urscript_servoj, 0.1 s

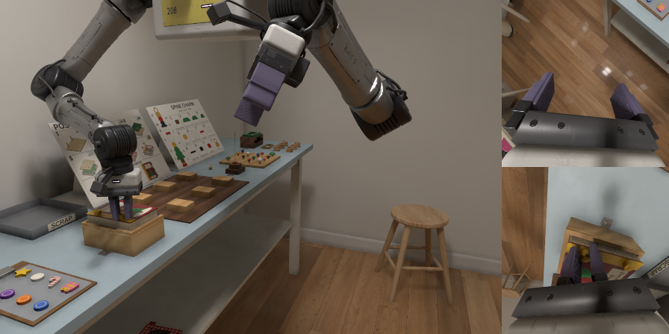R joints 39 24 -97 102 37 -75 -137, 288 -53 101, 0 0 -100, 70 -71 0, 17. L joints -18 29 26 143 42 -94 144, 330 380 383, 55 -8 -83, -63 -70 -34, 94. Torso joints 681. Base. Camera 758 720 443, -75 -61 -26, -63 78 -1
servoj([0.6735, 0.4252, -1.7015, 1.7717, 0.6378, -1.3160, -2.3857]) # right
rq_move(209) # right
servoj([-0.3207, 0.5065, 0.4492, 2.4975, 0.7416, -1.6439, 2.5154]) # left
rq_move(0) # left
set_torso([0.681])
set_base([0.000, 0.000, 0.0000])

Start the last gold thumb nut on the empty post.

servoj([0.5703, 0.4276, -1.5706, 1.7639, 0.5828, -1.3729, -1.9962]) # right
rq_move(255) # right
servoj([-0.3198, 0.5076, 0.4499, 2.4972, 0.7422, -1.6447, 2.5156]) # left
set_base([0.000, 0.000, 0.0001])
